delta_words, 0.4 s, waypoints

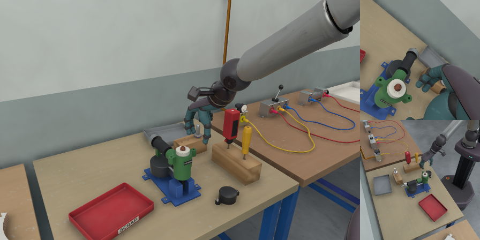R 60 379 709, 0 100 0, -54 0 84, 54, tips 15 13 124, 23 82 126, 6 82 125, -10 40 66, -22 39 59. Camera 1455, 1 42 91, 100 -2 0

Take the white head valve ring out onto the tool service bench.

R left 45 down 2 away 4 cw 1 tipleft 1 open 2t500498500i500500499m500500500r500500501l500500501
